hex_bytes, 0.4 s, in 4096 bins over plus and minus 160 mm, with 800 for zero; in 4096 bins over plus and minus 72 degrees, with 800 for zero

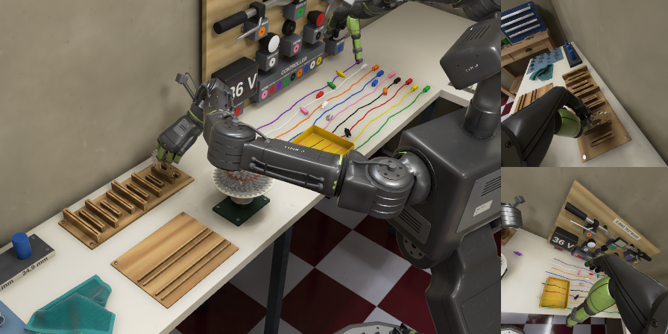R 262 679 1312, 0 100 0, -54 0 84, 96, tips 15 -12 123, 21 106 124, 4 106 125, -13 107 122, -28 104 102. L -170 977 1230, -26 94 21, 64 1 76, 0, tips 15 -39 125, 24 -52 126, 6 -52 125, -10 -40 65, -21 -39 59. Base. Camera 1067, 3 63 77, 100 -5 0

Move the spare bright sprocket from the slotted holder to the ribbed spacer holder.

800800800800800800000800800800800800800800800800800800800800800800825800798800800800FF58007E67F480080080080080D7F98018017DD80C7F37D6800800800
